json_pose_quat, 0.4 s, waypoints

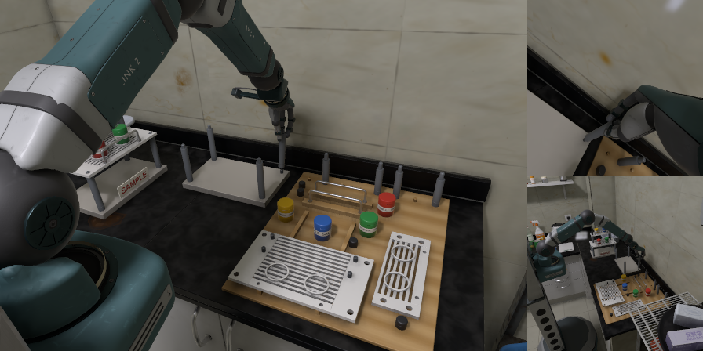R 758 -101 148, 1 4 -100, 97 -23 0, 9, tips 13 35 126, 22 59 126, 3 60 126. Base. Camera -147 -313 601, 81 24 -53, 25 -97 -6
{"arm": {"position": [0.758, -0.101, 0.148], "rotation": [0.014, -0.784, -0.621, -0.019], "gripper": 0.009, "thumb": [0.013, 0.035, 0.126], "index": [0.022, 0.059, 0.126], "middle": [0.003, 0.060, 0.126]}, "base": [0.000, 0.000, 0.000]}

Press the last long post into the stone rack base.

{"arm": {"position": [0.758, -0.102, 0.133], "rotation": [0.016, -0.786, -0.617, -0.023], "gripper": 0.000, "thumb": [0.014, 0.047, 0.123], "index": [0.021, 0.053, 0.125], "middle": [0.004, 0.055, 0.124]}}
